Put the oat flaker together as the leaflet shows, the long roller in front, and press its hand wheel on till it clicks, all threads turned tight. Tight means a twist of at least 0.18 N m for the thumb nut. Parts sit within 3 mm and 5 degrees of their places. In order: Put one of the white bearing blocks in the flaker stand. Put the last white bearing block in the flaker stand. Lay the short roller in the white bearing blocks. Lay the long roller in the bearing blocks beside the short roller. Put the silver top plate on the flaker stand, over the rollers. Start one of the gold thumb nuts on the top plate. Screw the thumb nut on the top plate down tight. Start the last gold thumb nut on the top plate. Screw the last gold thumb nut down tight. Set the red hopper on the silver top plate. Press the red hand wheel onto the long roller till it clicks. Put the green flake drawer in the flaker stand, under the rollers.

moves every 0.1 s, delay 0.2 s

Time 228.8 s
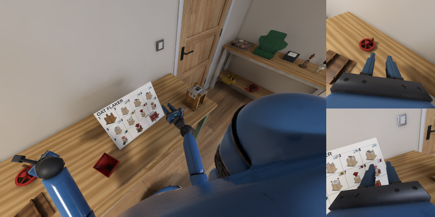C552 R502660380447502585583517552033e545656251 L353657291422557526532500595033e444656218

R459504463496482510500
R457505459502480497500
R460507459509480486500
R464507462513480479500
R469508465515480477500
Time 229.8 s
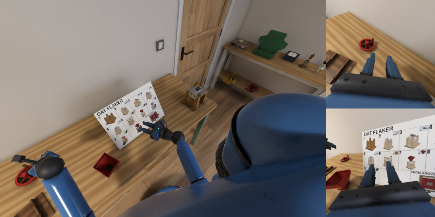C552 R466666344408515536536498593033e549655248 L353657291422557526532500595033e444656218

R480507470509473482500
R481507470507472483500
R481507469504471484500
R482507469502470485500
R483506470500469486500
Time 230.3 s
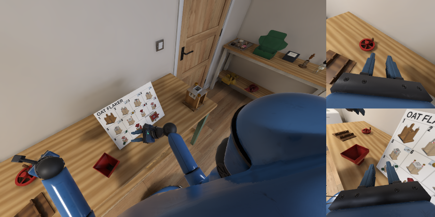C552 R455670327410543496484474595033e545657259 L353657291422557526532500595033e444656218

R484505469498469487500
R483505468497469487500
R481505466495471488500
R479504464494474490500
R479504466495479492500
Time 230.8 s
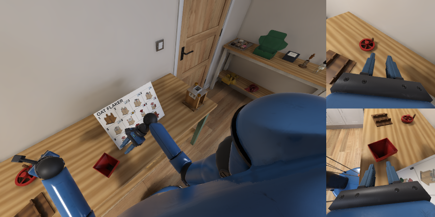C552 R445674309440563451429486569033e531655278 L353657291422557526532500595033e444656218

R484502476498488496500
R491501486499495498500
R497500494
R500500499500499500500
R500499501500500501500
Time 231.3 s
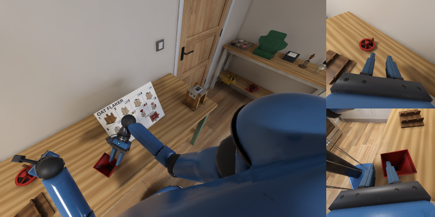C552 R436676294467565431410500544033e518651285 L354658291422557526532500595033e444656218

hold
R499502499500500500487
R497507496500500500500
R495511493
R495514491
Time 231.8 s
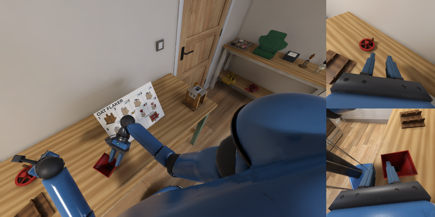C552 R436676294467564431410500543033e517651285 L353657291422557526532500595033e444656218

R494515490500501501500
R495515491
R496514492
R497511493
R498508495
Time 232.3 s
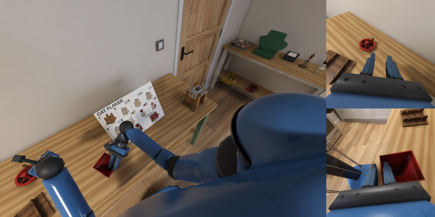C552 R433684289466564431410500544020e517651283 L353657291422557526532500595033e444656218

hold
hold
R500500500500500500480
hold
hold
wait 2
